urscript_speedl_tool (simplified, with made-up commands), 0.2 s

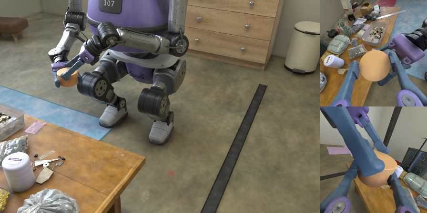R -335 542 1015, 43 5 -90, -90 0 -43, 67. L -334 500 1018, -76 64 -9, -12 0 99, 75. Camera 753, 1 54 84, 100 -2 0

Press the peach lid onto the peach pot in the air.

right: speedl(in_tool([0.000, 0.000, 0.000, 0.00, 0.00, 0.00]), a=5)
right: rq_move(108)
left: speedl(in_tool([-0.009, 0.000, 0.008, 0.00, 0.00, 0.00]), a=5)
left: rq_move(89)
